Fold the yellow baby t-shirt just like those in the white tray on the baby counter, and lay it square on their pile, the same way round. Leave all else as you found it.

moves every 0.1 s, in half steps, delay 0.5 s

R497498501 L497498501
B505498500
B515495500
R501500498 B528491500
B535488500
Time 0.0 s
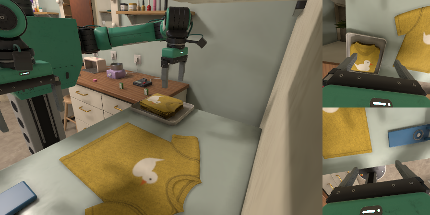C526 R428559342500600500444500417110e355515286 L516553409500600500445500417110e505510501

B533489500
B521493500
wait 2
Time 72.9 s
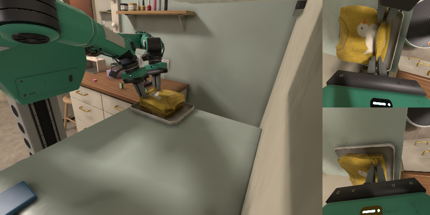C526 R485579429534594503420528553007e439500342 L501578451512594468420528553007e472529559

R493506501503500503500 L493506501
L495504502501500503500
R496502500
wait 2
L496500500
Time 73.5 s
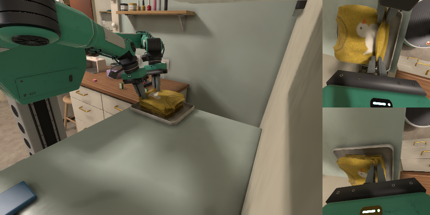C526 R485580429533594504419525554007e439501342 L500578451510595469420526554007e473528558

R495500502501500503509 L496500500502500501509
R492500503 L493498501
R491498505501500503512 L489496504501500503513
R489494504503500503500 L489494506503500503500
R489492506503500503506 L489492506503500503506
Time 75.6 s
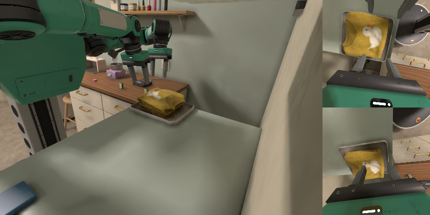C526 R483560427519597513417508555060e436498335 L501559453496597478417509555060e479521554

R515500476 L528500495
R517502472504500502496 L531502494501500503490
R518504469504500502500 L536504494500500504500
R519504467504500502495 L539506491500500504495
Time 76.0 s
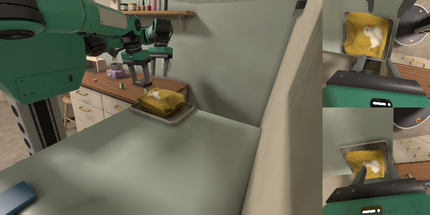C526 R483560427519597513417508555060e436498335 L502559453496597478417509555060e479521553

R521508468504500502500 L541508492500500504500
R522512466504500502496 L541510492500500504496
R521516463504500502500 L543514491500500504500e521480477
R518520464504500502497 L544520489500500504497e522476475
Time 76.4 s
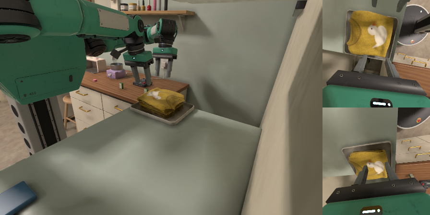C526 R487561423518597514417507555050e435499332 L507559452494597478417508556050e481519552

R517528466505500502500 L542526488501500503500e523480473
R516534470 L538532488501500503500e525494474
R510536478504500502500 L527536492501500503500e521500478
R504536486 L515536496501500503500e513498486
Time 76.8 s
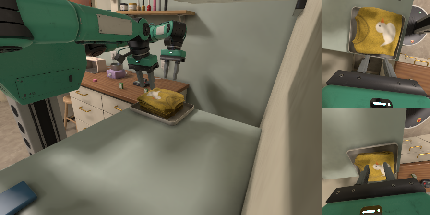C526 R491562417516597517417504555041e434503327 L515561451491597478417505556041e485517548

R500536496 L503534499
R498530499501500498497 L498530499500500500497
R497524501 L496528498500500500497
R497522501 L496524498
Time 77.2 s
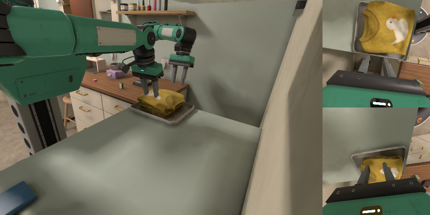C526 R495569409514597520417501555038e432509323 L525567448487597478417501556038e490514543

R500516504 L494516495
R503508508 L491508491
R504502511 L490502489
R502500510 L490500489
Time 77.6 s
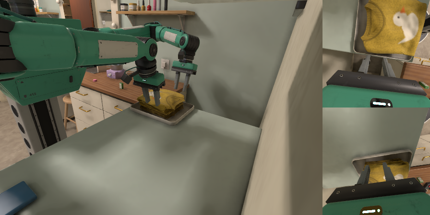C526 R497576407514597521417500555035e433514321 L528575447486597479417500556035e491514541

R502500510 L490500489
R505502509 L490500489
R505502509 L490500489
R504500511 L491500490
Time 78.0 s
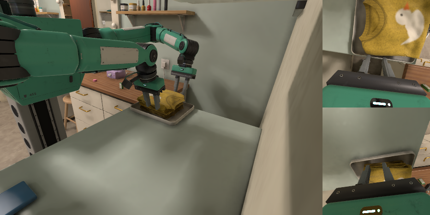C526 R497580408514597521417500555035e433516322 L527579446485597479417500556035e492515540

R502500510 L491500490
R501500507 L493500490
R500498504 L494498495
R499498502
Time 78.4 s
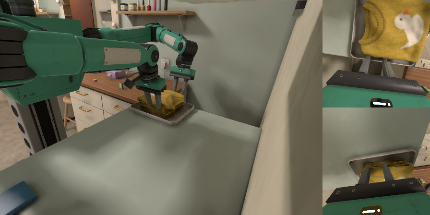C526 R498581410515597521417500555035e435516324 L526579444486597479417500556035e493514539

hold
hold
R492496492 L500496504
R489496486 L504496511
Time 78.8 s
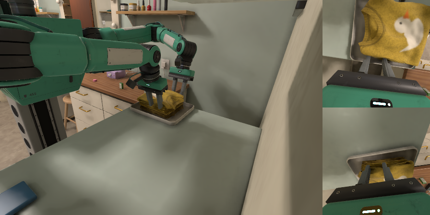C526 R500581412514597521417500555035e436517326 L525580442486597479417500556035e494514538

R487492481 L510492517
R483488479500500500504 L513486521500500500504
R483480479 L510480517
R486476483500500500504 L505476513500500500504
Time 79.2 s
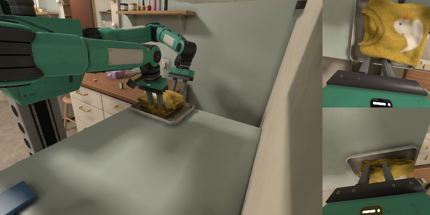C526 R500581412515597521417500555035e436517327 L524580442486597479417500556035e494514538

R486468483 L504470511
R485462480500500500506 L506464511500500500506e497490503
R482456477 L505456509e497486503
R481452474500500500504 L503452508501500498504
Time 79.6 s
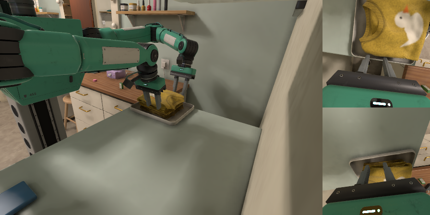C526 R497580408515597521417500555039e434516323 L527578446485597479417500556039e492515540

R482454477 L502454505
R484458477500500500503 L502456505500500500503
R486464483 L501462503
R489472486 L497470501
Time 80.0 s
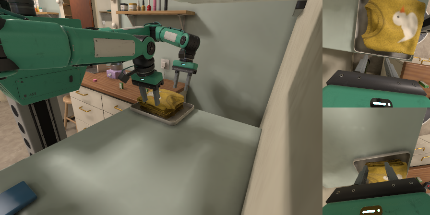C526 R495573405515597521417500556049e431513319 L528572448485596478417500556049e491514541

R491484491
hold
L498498499
hold
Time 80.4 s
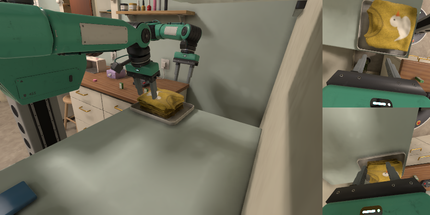C526 R492564400515597521417500556056e427508315 L529563450486597478417500556056e490513542

hold
hold
R488490497500500500506 L492490503501500498506
R478482495497500501515 L489482506503500499515
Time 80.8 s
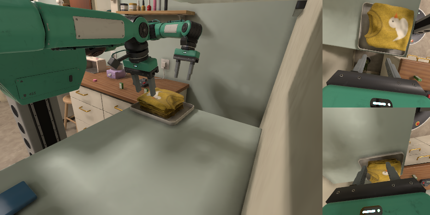C526 R491561398515597521417500556056e425506313 L529560450486597478417500556056e490512542

R470474493 L486474507503500497500
R465470491497500503512 L485470509503500497512
R459468488497500503500e483470490 L482466512503500497500
R455464489495500502512e481468489 L481462513503500497512
R453462488495500502500e481472489 L481460513505500498500
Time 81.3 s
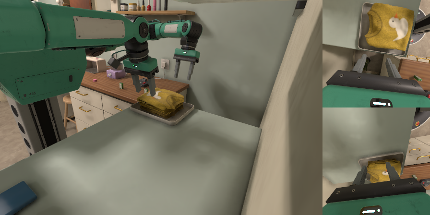C526 R490561398514597521417500556058e425506313 L529560450486597479417500556062e490512542

R453462488496500505509 L481462513505500498509
R456466487497500503500 L482464512503500497500
R461468489497500503506 L483468510503500497506
R466474492497500503500 L485472509
